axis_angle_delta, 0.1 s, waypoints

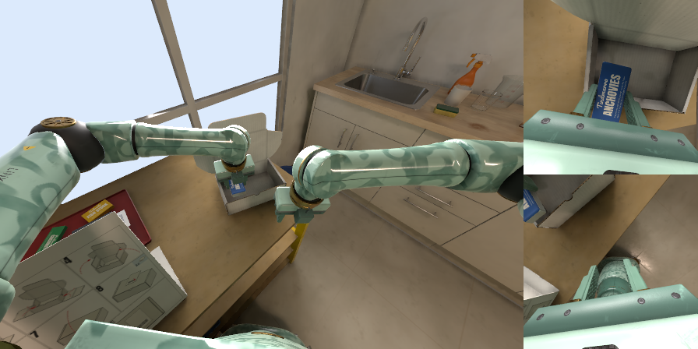R 389 -37 969, 13 13 -98, 19 -98 -11, 45. L 526 143 924, 20 11 -97, 43 -90 -2, 47. Base. Camera 142 9 1387, 68 8 -73, 11 -99 0

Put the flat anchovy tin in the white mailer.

right position: 0.0 0.0 0.0; rotation: 0.97 0.16 0.18 0.1
left position: 6.9 -5.2 -0.4; rotation: 0.24 -0.66 0.71 4.7; gripper: 3.7
base: 0.0 0.0 0.0
